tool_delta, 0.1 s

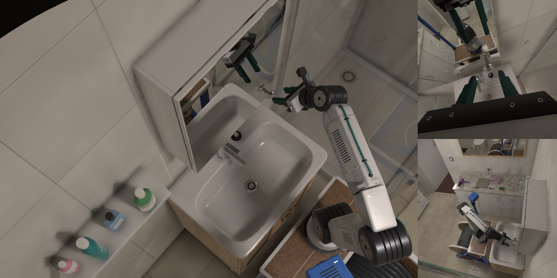R 173 1375 705, -53 73 43, 71 11 70, 48. Camera 2695, -5 93 37, 100 5 0

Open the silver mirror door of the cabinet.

R498507507504501483500
